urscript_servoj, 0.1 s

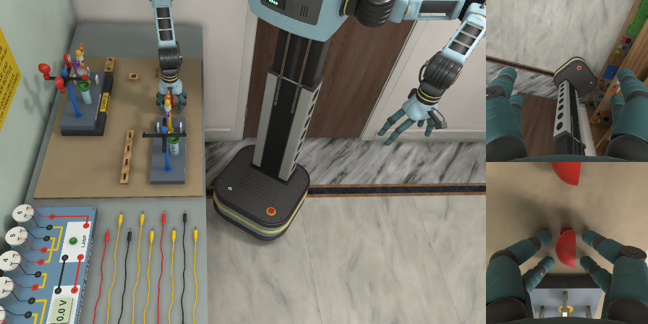R joints 11 66 -56 107 -132 57 98, 325 -308 29, 5 4 -100, -58 82 0, 34, tips 18 -25 131, 19 25 131, -19 25 131, -19 -24 131. L joints 74 124 -79 130 -85 82 -33, 251 469 324, 0 0 -100, 77 -64 0, 112, tips 19 66 131, 19 -66 131, -19 -66 131, -19 66 131. Torso joints 904. Base. Camera 1180 408 1139, -56 -26 -79, -51 85 8
servoj([0.1956, 1.1494, -0.9835, 1.8725, -2.2951, 0.9937, 1.7111]) # right
rq_move(178) # right
set_thumb([0.018, -0.025, 0.131]) # right
set_index([0.019, 0.025, 0.131]) # right
set_middle([-0.019, 0.025, 0.131]) # right
set_ring([-0.019, -0.024, 0.131]) # right
servoj([1.2928, 2.1607, -1.3820, 2.2770, -1.4781, 1.4370, -0.5752]) # left
rq_move(0) # left
set_thumb([0.019, 0.066, 0.131]) # left
set_index([0.019, -0.066, 0.131]) # left
set_middle([-0.019, -0.066, 0.131]) # left
set_ring([-0.019, 0.066, 0.131]) # left
set_torso([0.904])
set_base([0.000, 0.000, 0.0000])

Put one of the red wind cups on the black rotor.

servoj([0.1946, 1.1494, -0.9835, 1.8725, -2.2968, 0.9931, 1.7126]) # right
rq_move(192) # right
set_thumb([0.018, -0.021, 0.131]) # right
set_index([0.019, 0.020, 0.131]) # right
set_middle([-0.019, 0.020, 0.131]) # right
set_ring([-0.019, -0.019, 0.131]) # right
